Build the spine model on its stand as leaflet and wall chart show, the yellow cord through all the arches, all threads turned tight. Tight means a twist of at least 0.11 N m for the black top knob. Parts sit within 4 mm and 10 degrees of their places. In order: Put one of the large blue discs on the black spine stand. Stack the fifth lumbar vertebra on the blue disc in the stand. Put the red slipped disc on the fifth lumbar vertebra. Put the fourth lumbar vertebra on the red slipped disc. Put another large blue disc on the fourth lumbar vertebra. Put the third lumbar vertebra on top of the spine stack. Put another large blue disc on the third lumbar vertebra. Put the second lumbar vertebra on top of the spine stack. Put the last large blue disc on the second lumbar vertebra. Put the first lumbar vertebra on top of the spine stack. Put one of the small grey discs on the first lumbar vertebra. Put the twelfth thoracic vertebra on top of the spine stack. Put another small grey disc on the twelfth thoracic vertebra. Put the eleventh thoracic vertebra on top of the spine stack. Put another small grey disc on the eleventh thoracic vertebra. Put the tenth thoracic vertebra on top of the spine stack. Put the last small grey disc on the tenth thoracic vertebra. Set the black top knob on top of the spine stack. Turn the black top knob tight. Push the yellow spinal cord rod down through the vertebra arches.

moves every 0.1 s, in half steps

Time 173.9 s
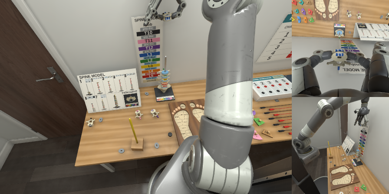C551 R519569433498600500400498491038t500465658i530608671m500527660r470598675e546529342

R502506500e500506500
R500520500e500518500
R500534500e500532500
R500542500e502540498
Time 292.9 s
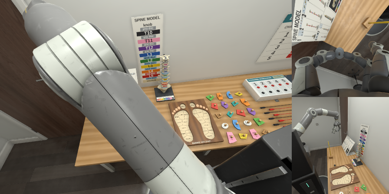C551 R412606369501600499553498415021t500475658i530594676m500519660r470595676e473531293

R502500502 B500500540
B500500530
B500500521
R502498502 B500500510
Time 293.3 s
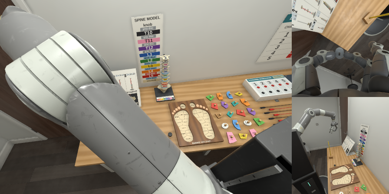C551 R401606356501600499561498421021t500475658i530594676m500519660r470595676e469531286

R503498504 B496500503
B484500499
R502500502 B469500499
B455500499
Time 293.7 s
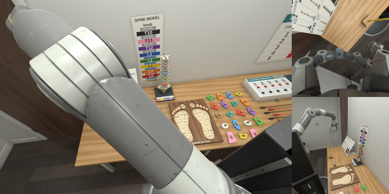C551 R409606359501600499562498421021t500475658i530594676m500519660r470595676e475531289

B447500500
B444500500
B446500500
B453500499
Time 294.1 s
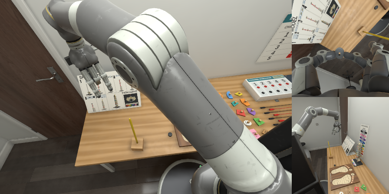C551 R431606369501600499562498421021t500475658i530594676m500519660r470595676e497531298

B464500499
B478500500
B492500498
B499500490
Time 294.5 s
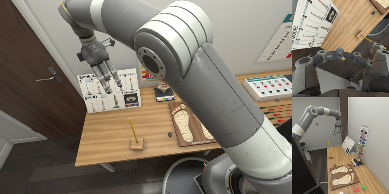C551 R439606373501600499561499421021t500475658i530594676m500519660r470595676e507531303

B501500476
R505500503 B501500462
B500500449
R502500502 B500500440
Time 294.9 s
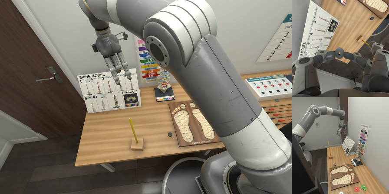C551 R454606390501600499550498414021t500475658i530594676m500519660r470595676e511531310

R502500502 B500500433
B500500428
B500500426
R502498500 B500500428
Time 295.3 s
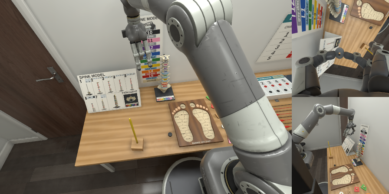C551 R484607415500600498530498405021t500475658i530594676m500519660r470595676e522531324

B500500433
B500500440
B500500450
R498500498 B500500462
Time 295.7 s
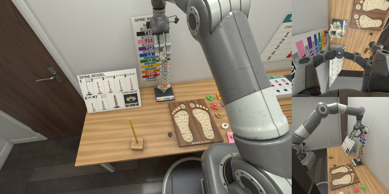C551 R509606428500600498515498401021t500475658i530594676m500519660r470595676e534531334

R496500499 B500500475
hold
R496500499
hold
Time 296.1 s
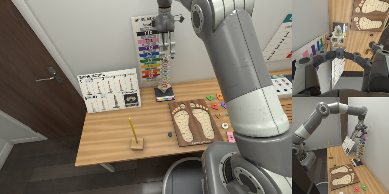C551 R516606431500600498511498401021t500475658i530594676m500519660r470595676e537531335

hold
hold
R508496501
R514494502
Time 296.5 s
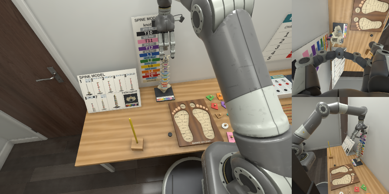C551 R516606431500600498511498401021t500475658i530594676m500519660r470595676e537531335

R502496502
R482500501
R459502498500502500500
R452504493
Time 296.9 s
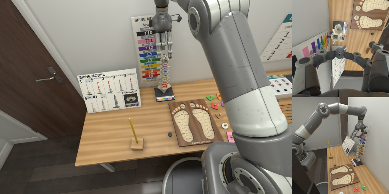C551 R511606431500600498510498401021t500475658i530594676m500519660r470595676e536532336

R467504495
R491502497
R524500500
R545498503
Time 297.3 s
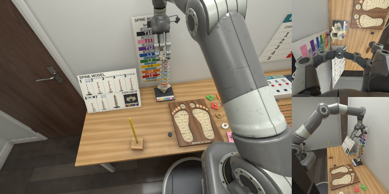C551 R511607430500600499510499401021t500475658i530594676m500519660r470595676e534532335

R545498503
R529500502
R512500500
hold
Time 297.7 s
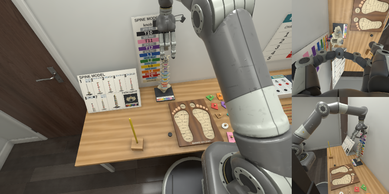C551 R517606431500600499510499401021t500475658i530594676m500519660r470595676e537531335

hold
hold
hold
R502510500506502501500
R506522497512504502500
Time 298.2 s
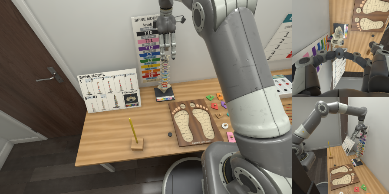C551 R518608431499600502509502400021t500475658i530594676m500519660r470595676e537530334

R509536495517504504500
R510546497521504503500m500495498
R506550497515502504500
R504544497509502503500e507490493
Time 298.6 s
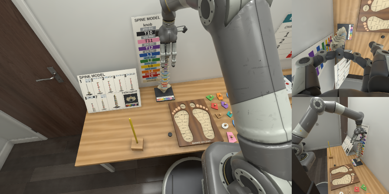C551 R519617430497599512507512401021t500475658i530594676m500519660r470595676e538524328

R504530499e506498499
R500518500e500502502
R498508500e498502502
hold
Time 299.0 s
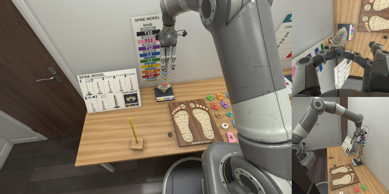C551 R519622430497599514506514401021t500475658i530594676m500519660r470595676e538524328

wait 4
R502500500
hold
hold
hold
R500506500
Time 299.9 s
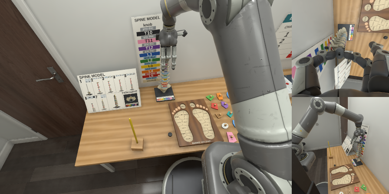C551 R520622431497599514506514401021t500475658i530594676m500519660r470595676e539523328

R500514500
R500516500
R500512500
R500506500
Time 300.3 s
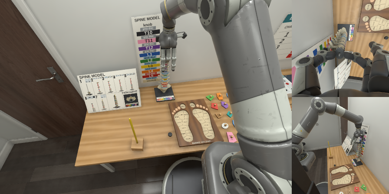C551 R520625430497599514506514401021t500475658i530594676m500519660r470595676e538524329

hold
hold
R500502502t500504498m500496499
R501502504t500501500m500499500
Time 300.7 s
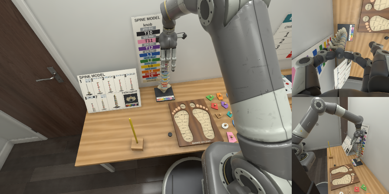C551 R520625431497599514506514401021t500475658i530594676m500520660r470595676e538524329

Rt500499500m500501500
Rt500497500m500502500
Rt500495500m500503499
Rt500494500m500504500
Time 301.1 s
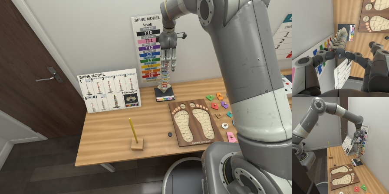C551 R520625431497599514506514401026t500473658i530594676m500522660r470595676e538525329

Rt500495500i500515492m500508500r500514492
Ri500520489r500520489
Ri500522486m500504500r500520488
R500498498t500498500i500517488m500502500r500516488
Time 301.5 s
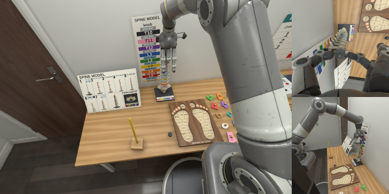C551 R520625431497599514506514401037t500469658i530612667m500529660r470613667e538525329

R500486500t500498500i500511491m500502500r500511491
R500470498500498500500i500507495
R498462490500486500500r500504497
R495464479500468498500
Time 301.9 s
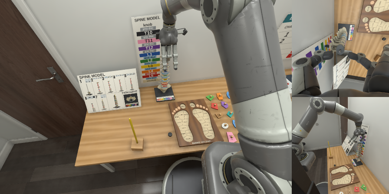C551 R520619430496599514514514402041t500467657i530624657m500531660r470624657e539523327

R490482461498444498500r500501499
R484502448498424498500
R485516442498414498500i500500499e534480483
R485524440496408499500e535484489
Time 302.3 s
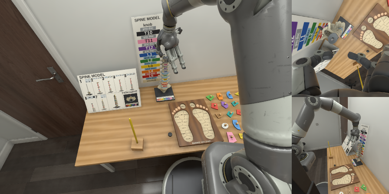C551 R516620418491599509566512426041t500467658i530623658m500531660r470624657e544517322

R489532439495406497500i500501499e527488494
R489536439497406496500
R489538439497408496500
R491540441497408496500
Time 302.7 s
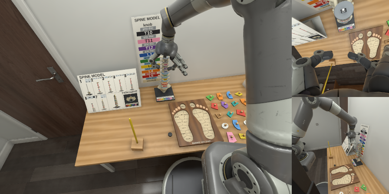C551 R514627406491600501598509480041t500467658i530625656m500531660r470625657e549515321

R493542440499408496500
R493542440499406496500e516496498
R493542440500406498500
R495544442500408498500
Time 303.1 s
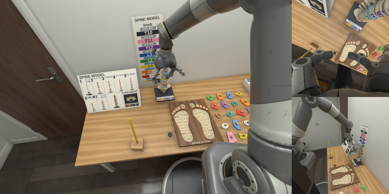C551 R513638391495600496582506557041t500467658i530625657m500531660r470625657e552514320

R495546442502408498500
R495546440502406498500
R497546440502406500500e512502502
R497548442500408500500e515504508
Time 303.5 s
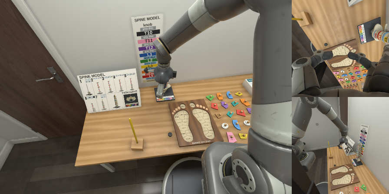C551 R512648378499600496523504597041t500467658i530625657m500531660r470625657e554514320

R498548446500408500500
R498548448500408500500
R500548449500408500500
R505550453500406500500
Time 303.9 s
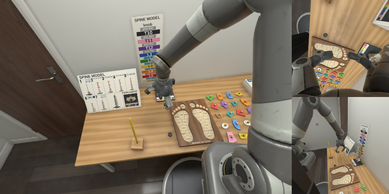C551 R512659367503600497454504589041t500467658i530625657m500531660r470625657e555515322

R506550457500408502500e511514521
R506550459500408502500e514516524
R510548462500408500500e508516523
R513548464500408500500e504518524
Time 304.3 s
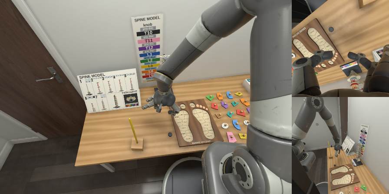C551 R513670358504600499407504536041t500467658i530625657m500531660r470625657e557519327

R511550466500408502500e504520526
R513550466500408502500e502522526
R515550467500408502500
R516550469500408502500
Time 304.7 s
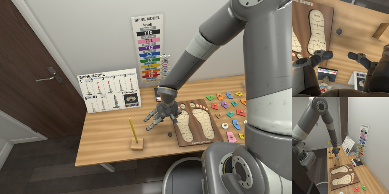C551 R516681351502600501406502465041t500467658i530625657m500531660r470625657e558524333

R516552469500408502500
R514552470498408500500
R516552473498410500500e482534529
R516552475500414502500e478532526
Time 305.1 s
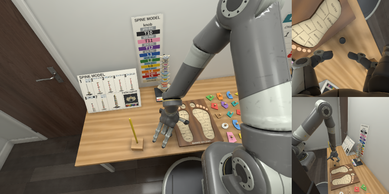C551 R520693345500600500452500412041t500467658i530625657m500531660r470625657e554530339

R513546478500428502500
R509540482500444500500
R506530489500464500500
R505520495500482500500
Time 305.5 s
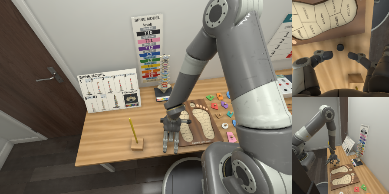C551 R522701341500600500488500401041t500467658i530625657m500531660r470625657e549536343

R502508498500494500500
R500502500
R500500500
hold
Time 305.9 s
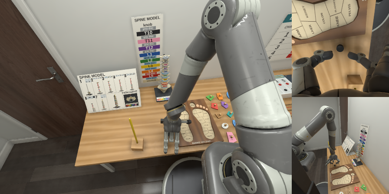C551 R522702341500600500489500401041t500467658i530625657m500531660r470625657e548537344

hold
R498514500
R498530500
R500542500
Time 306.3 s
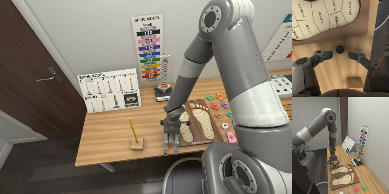C551 R522707341500600500489500401041t500467658i530625657m500531660r470625657e547541346

R500544500
R500534500
R498520500
R500510500
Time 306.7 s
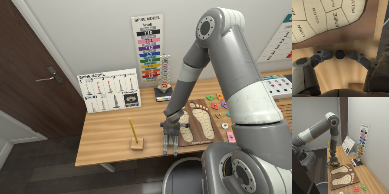C551 R522713341500600500489500401041t500467658i530625657m500531660r470625657e548549351

hold
hold
hold
Rt500509500m500491499
Rt500512500m500488499
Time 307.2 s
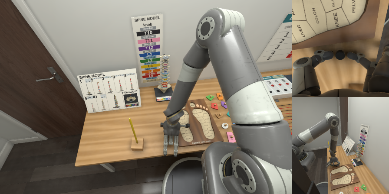C551 R522713341500600500489500401034t500471658i530625657m500528660r470625657e549550352

Rt500511500m500488499
Rt500509500m500494500
Rt500496499i500499501m500499499r500499501
Rt500497498i500496504m500496497r500496504
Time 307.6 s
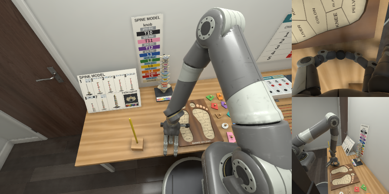C551 R522713341500600500489500401025t500475658i530624657m500523660r470624657e549549352

Rt500499498i500493506m500492496r500493506
Rt500501498i500493506m500493497r500493506
Rt500505498i500492506m500493498r500492506
Ri500492506r500492506
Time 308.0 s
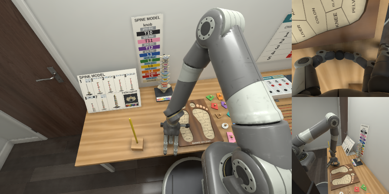C551 R522713341500600500489500401023t500474657i530616664m500520659r470616664e549550352

R500490500i500492506r500492506
R500476502t500505499i500492505m500493498r500492505
R499456508i500492505r500492505e491452469
R500436516500502498500i500492505r500492505e504436459
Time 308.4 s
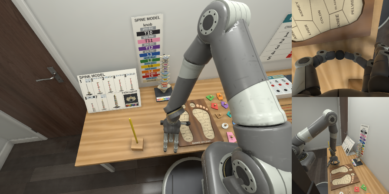C551 R522706342500600500489500401022t500475657i530607670m500520660r470607670e548544348

R500428524500504500500i500492505r500492505e526436460
R499430533500506500500e550448468
R498432539500506500500e567462476
R498424553498508500500
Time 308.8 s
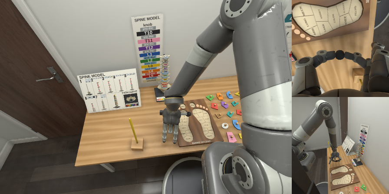C551 R521692349500600501485501401022t500475657i530600674m500520660r470600674e557531340

R499408571498512500500
R497396585500516500500
R495394590500516500500
R495394590498516500500
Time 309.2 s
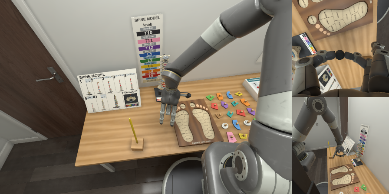C551 R521668368500600500473500404022t500475657i530600675m500520660r470600675e572523333

R497394589498516500500
R498394591500516500500e498478474
R496392592500516500500e485480478
R493392590500514500500
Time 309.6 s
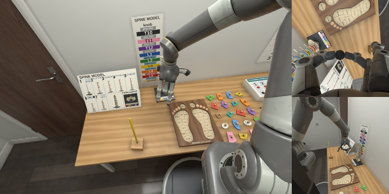C551 R520647385499600500464500407022t500475657i530600675m500520660r470600675e573519327

R497392589500516498500
R498394591500516498500
R496394592500516500500
R496400594500514500500
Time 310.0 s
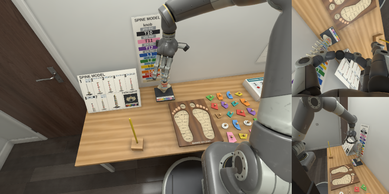C551 R519620407499600500452499412022t500475657i530600675m500520660r470600675e570519328

R499406599500514500500
R499426597500512498500
R497454589502508498500e475558559
R497478571
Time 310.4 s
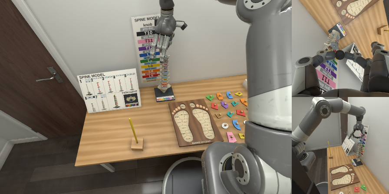C551 R518607425499600499447499415022t500475657i530600675m500520660r470600675e565529338

R501492548
R500498528
hold
hold
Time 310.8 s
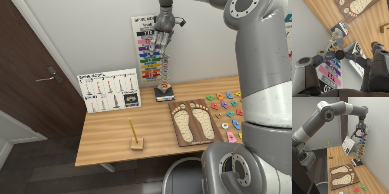C551 R518606432500600500446500416022t500475657i530600675m500520660r470600675e561535343

Rm500492496
hold
hold
R504512497
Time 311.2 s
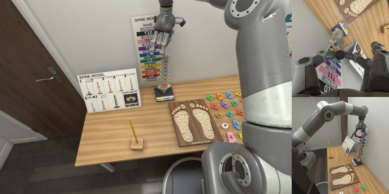C551 R518606432500600500446500416022t500475657i530600675m500520660r470600675e561534343

R506526497
R508544497
R508554497
R506552497
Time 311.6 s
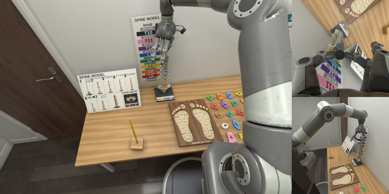C551 R519616431500600500446500416022t500475657i530600675m500520660r470600675e564535344

R504540497
R502528498
R500516498
R500508500
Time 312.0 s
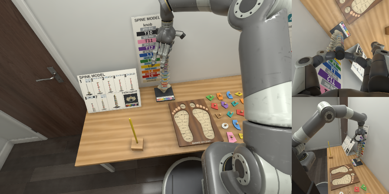C551 R520621431500600500446500416022t500475657i530600675m500520659r470600675e565536344

hold
hold
R502500502
R502500502500504500500
R502500502500520500500
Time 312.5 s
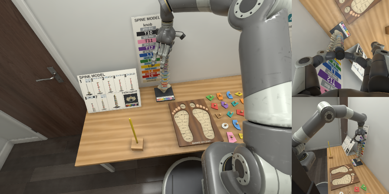C551 R520621431500600500443500417022t500475657i530600675m500520660r470600675e565536344

R502500502500540500500
R502502502500564500500e496500501
R503500504500584500500
R503500504500592500500
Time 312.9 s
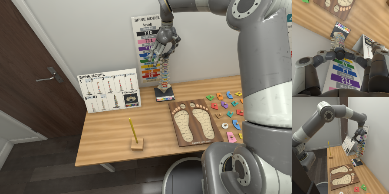C551 R519621431500600500410500457022t500475657i530600675m500521660r470600675e563535344

R501500504500592500500
R503500504500592500500
R503502504500590500500e490496500
R503502504500574500500
